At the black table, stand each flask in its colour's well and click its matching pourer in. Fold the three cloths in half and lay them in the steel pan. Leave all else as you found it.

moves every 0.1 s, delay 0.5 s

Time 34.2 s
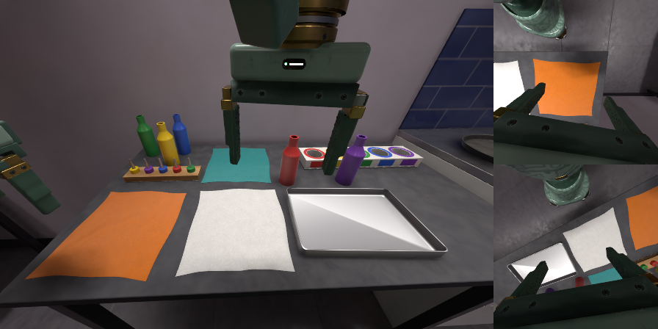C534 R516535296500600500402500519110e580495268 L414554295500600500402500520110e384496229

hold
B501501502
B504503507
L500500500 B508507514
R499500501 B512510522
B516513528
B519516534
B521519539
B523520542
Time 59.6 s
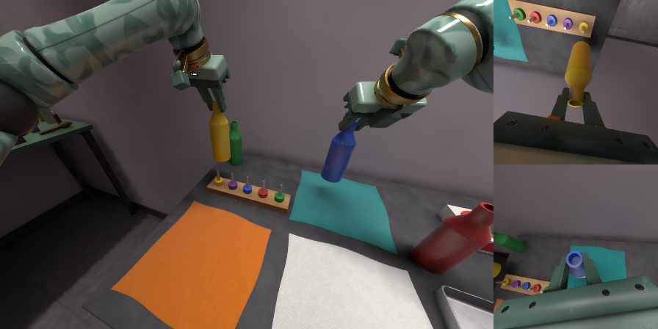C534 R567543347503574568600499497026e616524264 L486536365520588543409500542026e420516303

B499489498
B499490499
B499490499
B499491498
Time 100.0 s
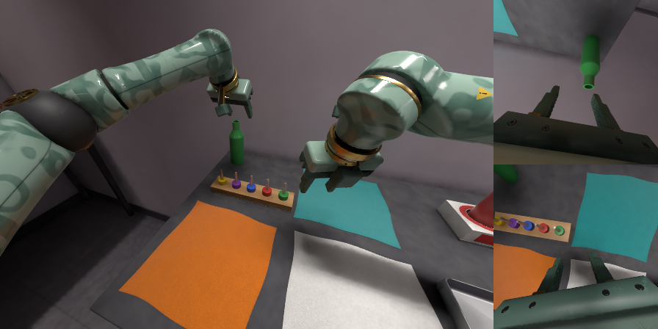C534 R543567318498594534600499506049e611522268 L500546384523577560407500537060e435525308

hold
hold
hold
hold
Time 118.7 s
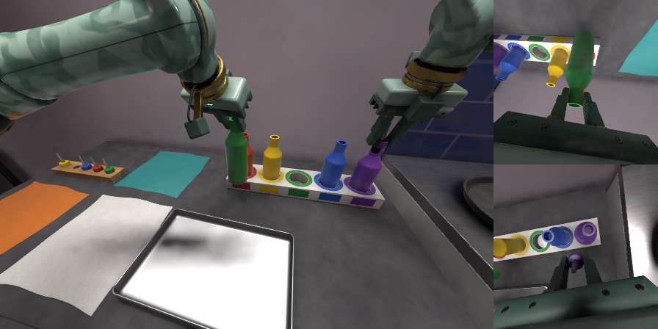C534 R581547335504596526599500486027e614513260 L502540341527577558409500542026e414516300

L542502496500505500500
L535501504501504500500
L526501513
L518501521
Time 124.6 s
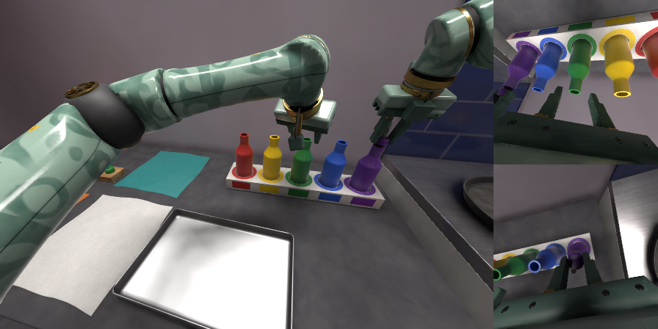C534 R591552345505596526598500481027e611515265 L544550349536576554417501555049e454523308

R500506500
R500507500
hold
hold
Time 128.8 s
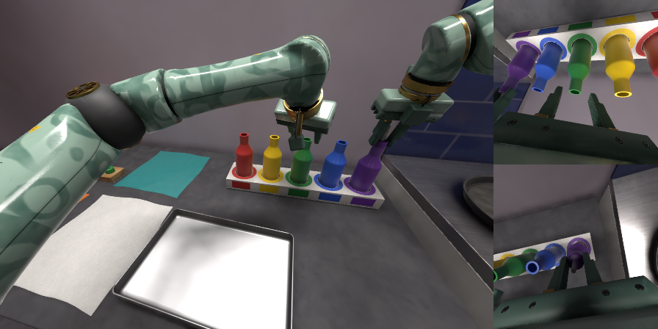C534 R591553345505596526598500481027e611516265 L545551349536576554417501555049e454523308

hold
R499499497 L496500496499499501500
R498498493 L491500493498498502500
R497496487 L483501488496497502500
R496495483 L476502483494496503497
R492496479500499500500 L468502478492495505500
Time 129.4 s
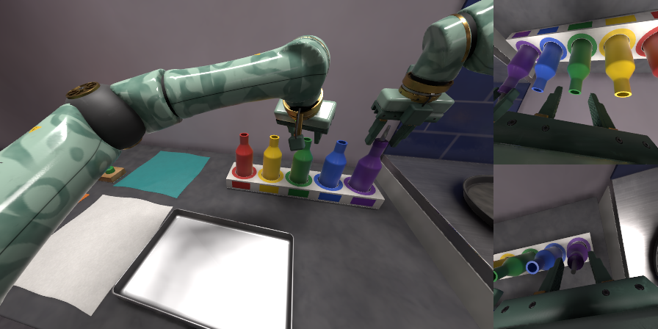C534 R591553345505596526598500481046e611516265 L545551349536576554417501555049e454523308

R486498477500498500500 L463503476491494506500
R479502479500496500500 L459505479491493505500
R471505482499494500500 L457508485491493505500
R464510486499492500500 L457511493491493504500
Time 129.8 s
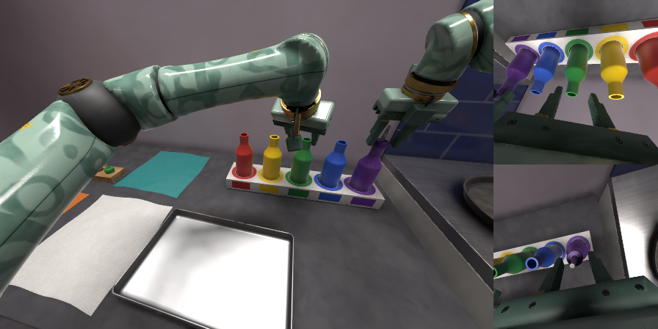C534 R590553343505596526598500481046e613516263 L542551347534578553416500554049e452522308

R460513488499490500500 L456513499492493504500
R458514489500490500500 L455514503492494503500
R456514490500490500497 L455514505493494503500
R456514491500489500497 L455515507493494503500
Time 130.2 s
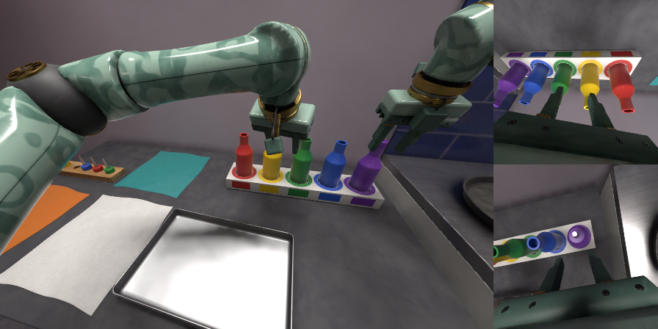C534 R585552334505596527599500484046e617516258 L526553338524586545411501546046e441517307

R456514492500489500500 L456515508494494503500
R457515493499488500500 L460515510494494502500
R458515495499488500500 L464514512495494502500
R464514498500489501500 L468514516496495502500
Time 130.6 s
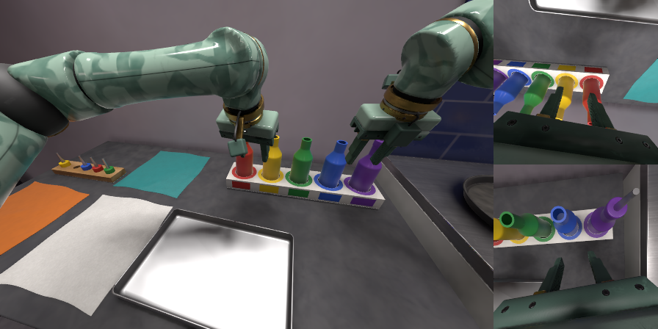C534 R568557328501596527600499497046e615517261 L507558337516592537407501537046e427518305

R470511499500490501500 L473513518497496501500
R479508500500493501500 L479511516498496501500
R487505500500496500500 L483509513499497501500
R494502499 L488505510500498501500
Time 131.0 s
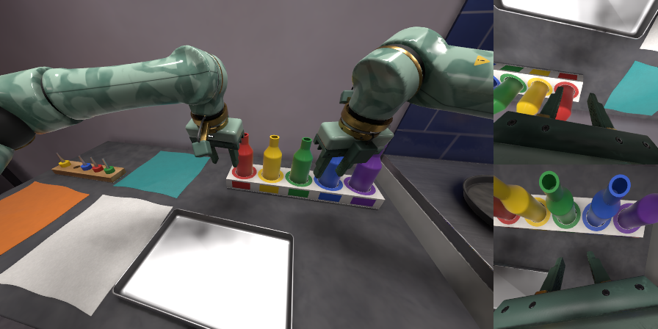C534 R549564325498597526599499514043e608519268 L489565340510595530404501529046e415522303

L493503506
L497501503500499500500
hold
hold
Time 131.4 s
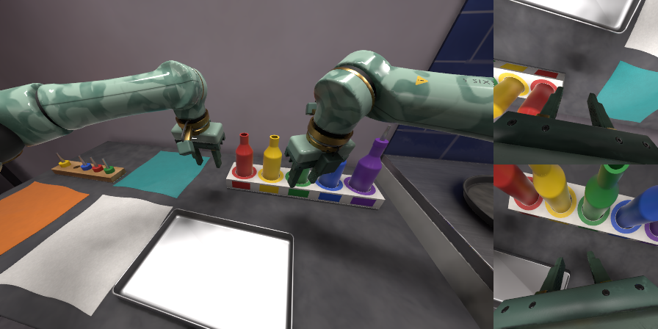C534 R536569325494597525596499528043e601521274 L478570347507597525403501523046e410526301

hold
hold
hold
R501500500 L500499498
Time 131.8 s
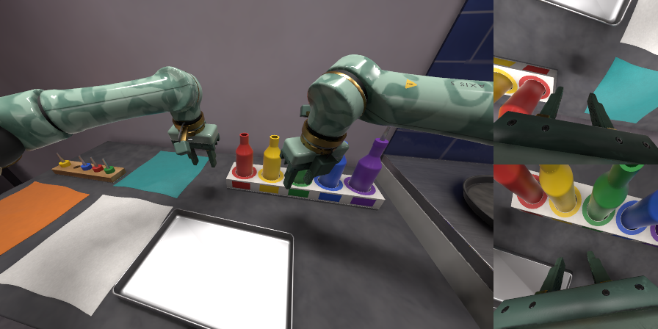C534 R535569325494597525596499529043e600521275 L474572351506597525402500521046e408528301

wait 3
R500499499 B500501500
B500505500
B500512500
B500519500
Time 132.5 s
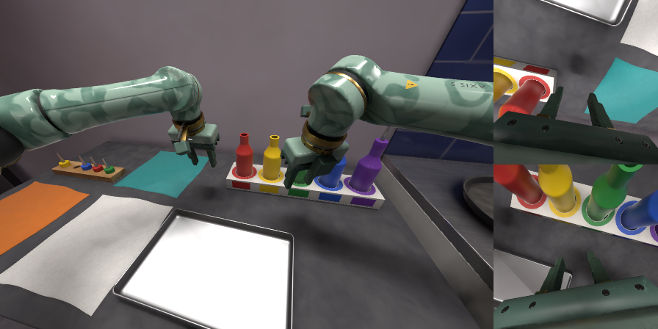C534 R535570325493597525596499529043e600521275 L474572350506597525402500520046e408528301

B500525500
B500531500
B499537500
B499542500
B500547500
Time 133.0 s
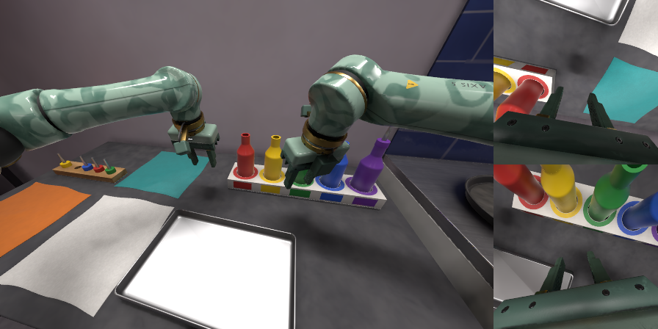C534 R535570325493597525596499529043e600521275 L474572351505597525402500520046e408528301

B500552500
R500500500 B499556500
B499559500
B500562500
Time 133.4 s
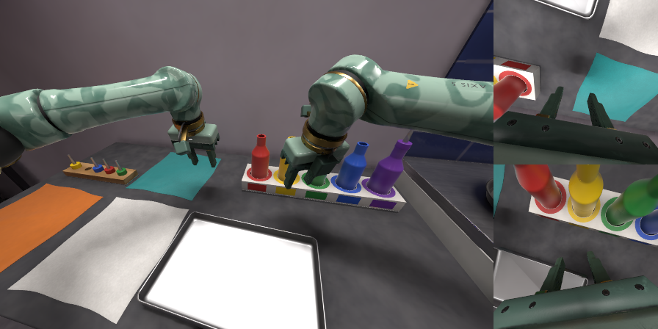C534 R535570325493597525596499529043e598521275 L474572351505597525402500520046e406528302

B500565499
B500566499
B499567500
B499567500
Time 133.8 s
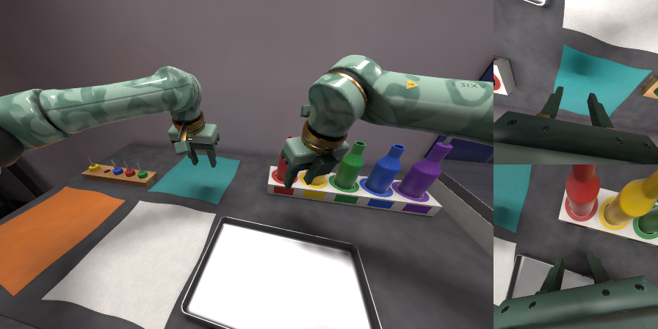C534 R535570325493597525596499529043e600521275 L474572350505597525402500520046e408528301

B499567500
B500566500
B500564500
B499562500
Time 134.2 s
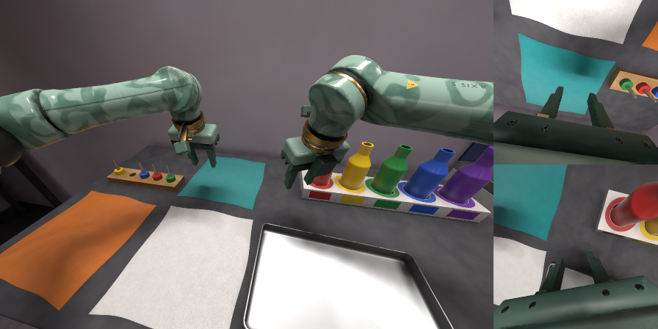C534 R535570325494597525596499529043e601521275 L474572350506597525402500520046e408528301

B499559500
B500555500
B500551500
B500547500
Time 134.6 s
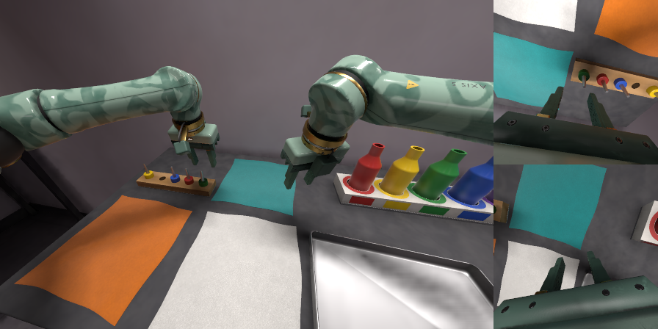C534 R535570325494597525596499529043e601521275 L474572351506597525402500520046e408528301

B499542500
B499536500
B500531500
B500525500
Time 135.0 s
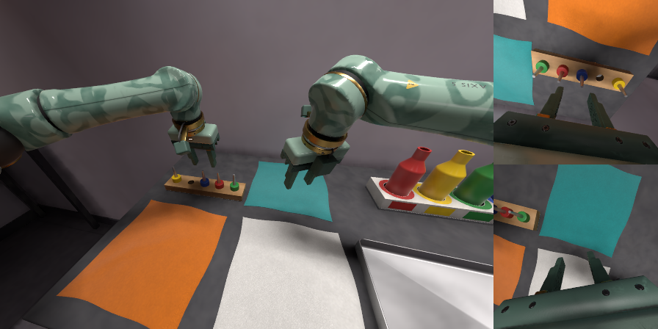C534 R535569325494597525596499529043e601521275 L474572351506597525402501520046e409528301

B500518500
B500511500
hold
hold
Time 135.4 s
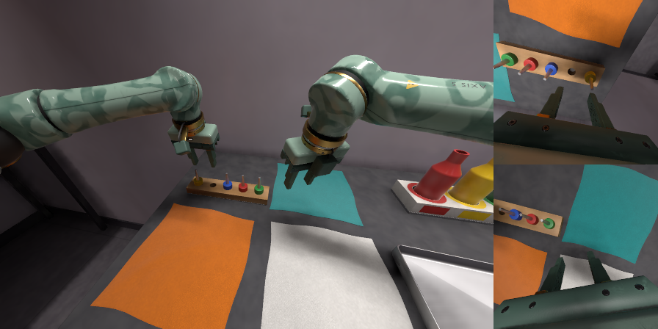C534 R535570325494597525596499529043e601521275 L474572351506597525402501520046e409528301

hold
hold
hold
L501502499
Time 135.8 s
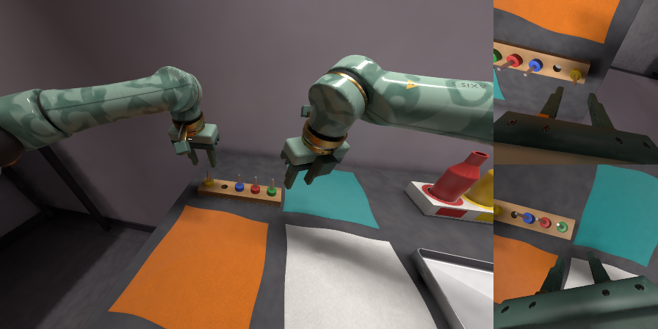C534 R535570325494597525596499529043e601521275 L474572351506597525402501520046e409528301

L501505499
L502510500
L502514500500500500497
L503518500
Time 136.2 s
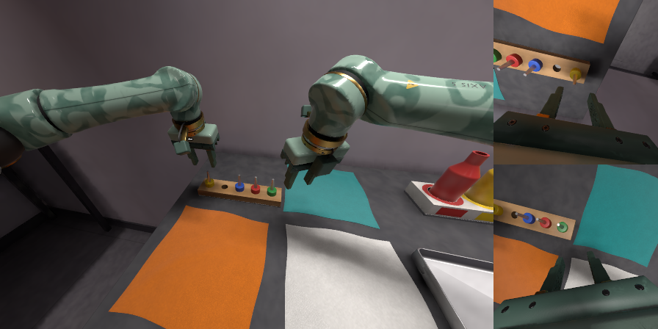C534 R535570325494597525596499529043e601521275 L474572351506597525402500520046e408528301

L503520500501500500500
L502521500
L501520500
L500518499
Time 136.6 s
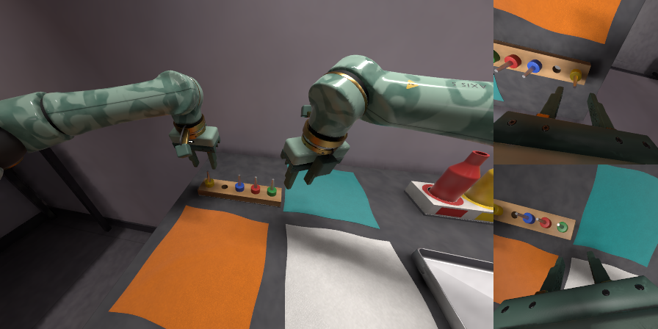C534 R535570325494597525596499529043e601521275 L474575351505597525402500520046e408529302

L500515499500500500497
L500511499
L500508500
L499505499
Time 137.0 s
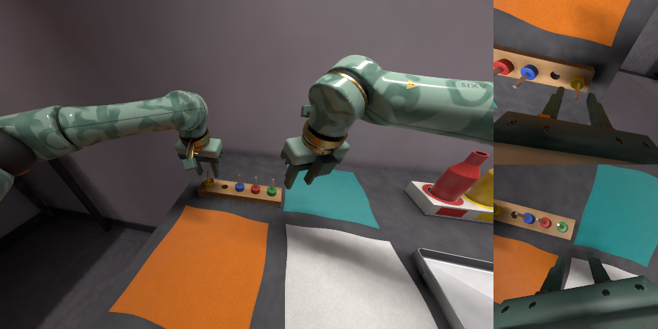C534 R535570325494597525596499529043e601521275 L476583351505597525402500520043e409533303

L500502499
L500500500
L500500500
hold
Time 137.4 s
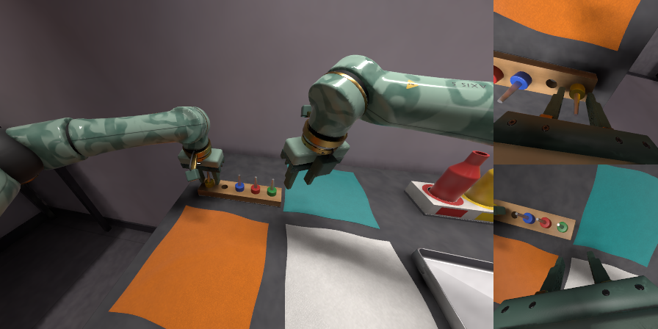C534 R535570325494597525596499529043e601521275 L476590351505597525402500520040e409537303

hold
hold
hold
L499500499
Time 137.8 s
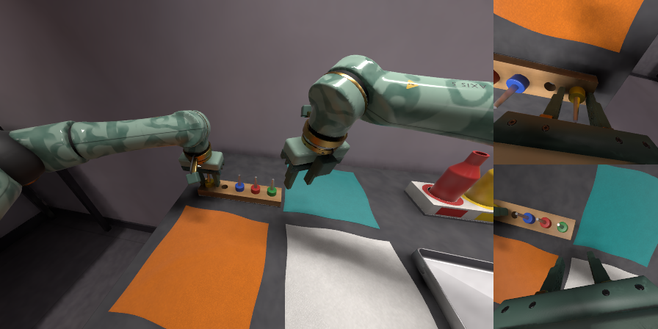C534 R535570325494597525596499529043e601521275 L476592351505597525402500520040e408538303

hold
hold
hold
L499500500500500500460
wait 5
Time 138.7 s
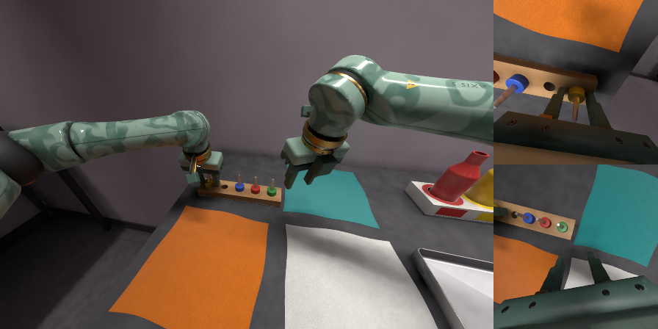C534 R535570325494597525596499529043e601521275 L476592351506597525402500520035e408538303

L500499499
L500497499
L500493500
L500489500
L500486499
L500484499
L498479500
R499500500 L497474500
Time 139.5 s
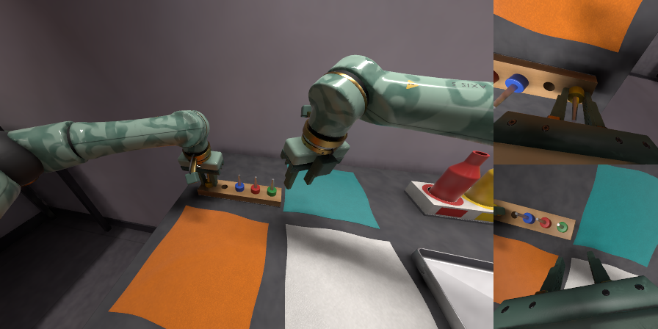C534 R535570325494597525596499529043e601521275 L475591351506597525402500520027e408538303

R495500502500498500500 L493468500
R490500505500497500500 L490463501500501500500
R484501509500495500500 L486459502
R479502513500493500500 L484457503500501500500
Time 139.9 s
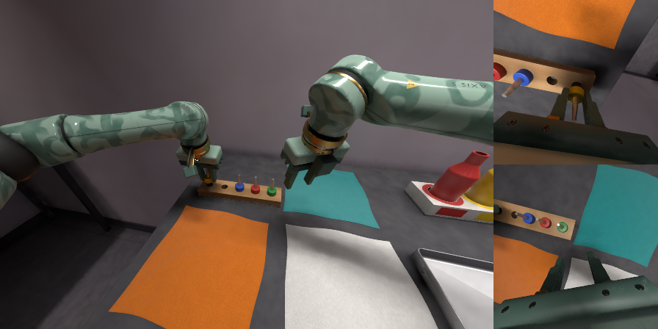C534 R535570325494597525596499529043e601521275 L475586351506597525402500520027e408535303

R474503516500492501500 L482456503500502500500
R471503518500491501500 L481457503500502500500
R469503519501490500500 L483463503500502500500
R469503519501490500500 L486470502
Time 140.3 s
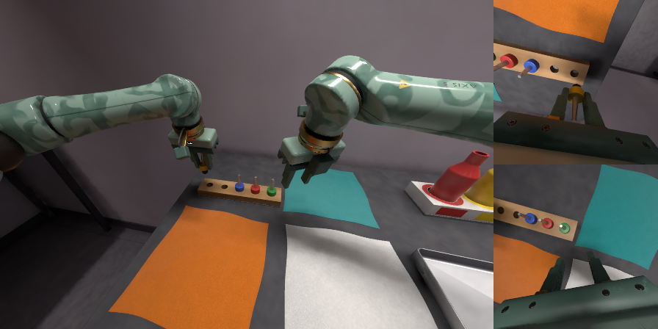C534 R533570326493597524595499531043e599522276 L473573351506596526402500521027e407529301

R470503518501491501500 L491479501500501501500
R471504516501493501500 L494486501
R474505514501495501500
R476505513500496500500 L499498499
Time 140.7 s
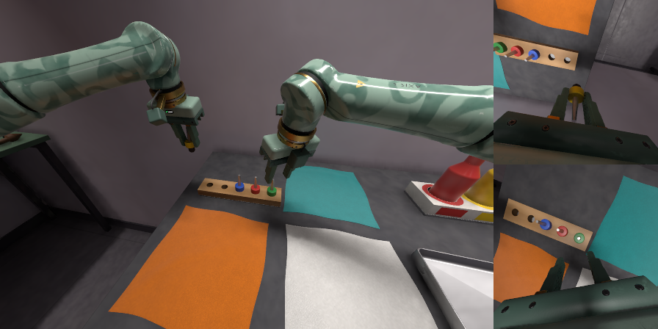C534 R523571333490597523591500542043e588523281 L465555353507596525403501523027e405522297

R480505510
R484504507 L500499499
R489503504
R494501503
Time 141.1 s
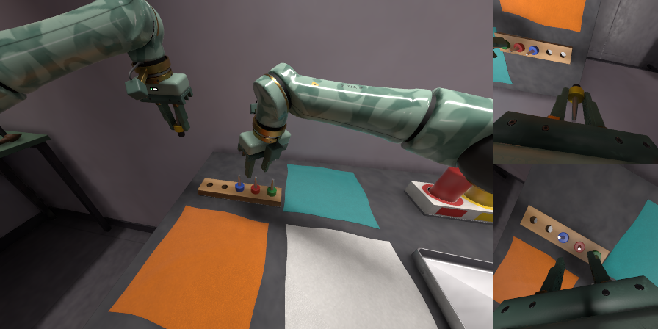C534 R510573341487597522585500553043e574525285 L461545354507597525403500525027e405517296

R497500501
hold
hold
hold
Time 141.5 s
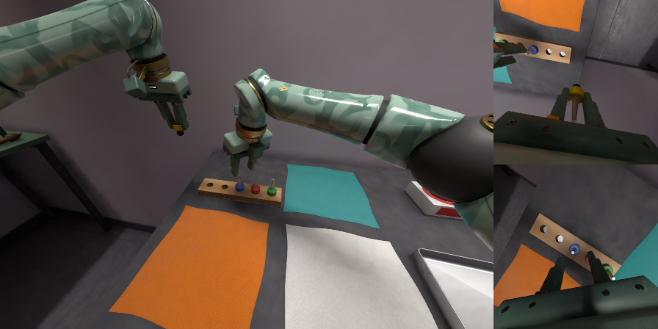C534 R501575345486597521583500556043e563527287 L460545354507597525403500525027e405517296

R500501500
R500504500
R500509499
R500512499
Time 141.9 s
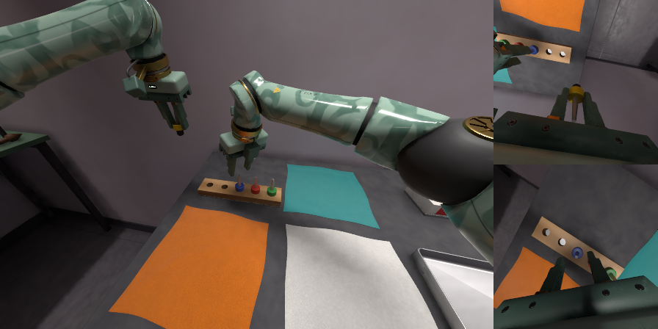C534 R499576346486597521583500556043e561528287 L460545354507597525403500525027e405517296

R500516500501500500500
R500518500
R500518500
R500517500
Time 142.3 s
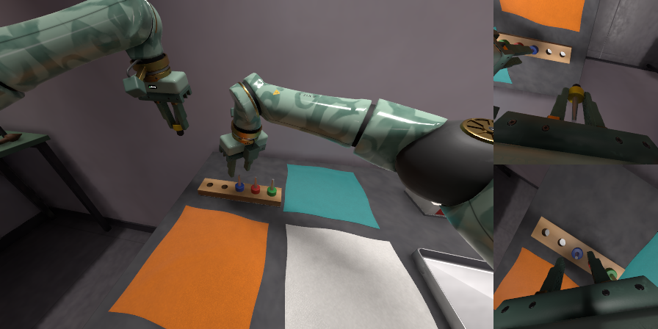C534 R499577346486597521583500556043e561528287 L460545354507597525403500525027e405517296

R500515500
R500513500500500501497
R500510499500500501497
R500507499
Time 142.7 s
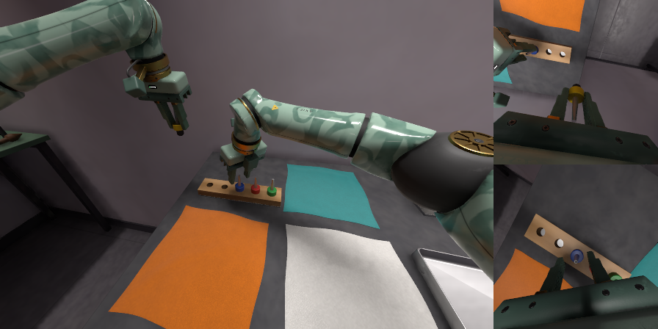C534 R499584346486597522583499556043e562532288 L460545354507597525403500525027e405517296

R500504499
R500503500
hold
hold
